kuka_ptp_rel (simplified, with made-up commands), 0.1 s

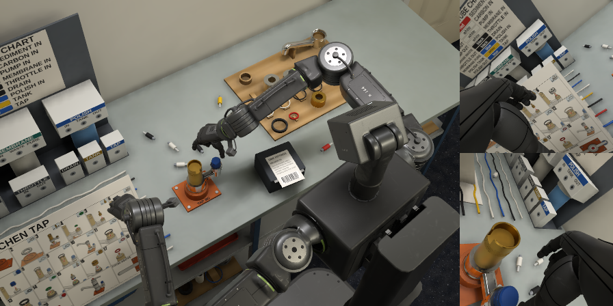R joints 98 13 -107 99 60 -55 68, 511 87 147, 0 0 -100, 85 52 0, 51, tips 12 -3 104, 13 83 105, 5 37 63, -8 34 55, -18 32 50. L joints -67 80 93 125 86 -80 25, 394 411 301, 0 0 -100, -100 0 0, 81, tips 13 10 103, 18 -89 104, 3 -90 105, -11 -90 102, -24 -88 86. Torso joints 707. Base. Camera -259 667 1597, 42 -36 -83, -65 -76 1

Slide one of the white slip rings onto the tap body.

R: PTP_REL {A1 -0.17, A2 2.70, A3 -0.20, A4 1.55, A5 -0.83, A6 -0.28, A7 3.22}
R: GRIP(43.0)
R: SET_thumb({thumb_x 0.4, thumb_y 3.7, thumb_z 0.0})
R: SET_index({index_x -0.1, index_y -2.7, index_z -0.2})
L: PTP_REL {A1 0.03, A2 0.06, A3 0.06, A4 -0.01, A5 0.03, A6 -0.08, A7 0.03}
